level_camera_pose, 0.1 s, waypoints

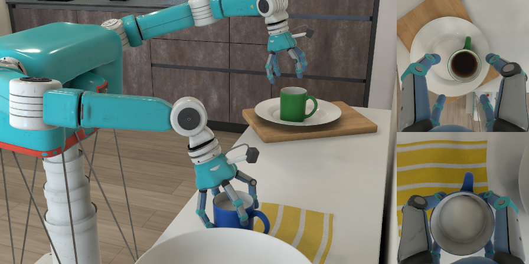R 58 507 825, 39 90 -17, -86 30 -41, 77, tips 0 -44 122, 41 0 123, 0 46 123, -48 0 123. L 262 398 1443, 25 96 -9, 39 -19 -90, 101, tips 0 57 124, 56 0 124, 0 -57 124, -57 0 124. Camera 572, -1 37 93, 100 2 0
R515627456539590483414530459077t500500500i500500500m500500500r500500500 L565599611525596491539481410101t500500500i500500500m500500500r500500500

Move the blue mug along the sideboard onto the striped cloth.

R514627456540590483414530458080t500498500i502500500m500502500r498500500 L565599611525596491539481410103t500501500i502500499m500498499r498500499
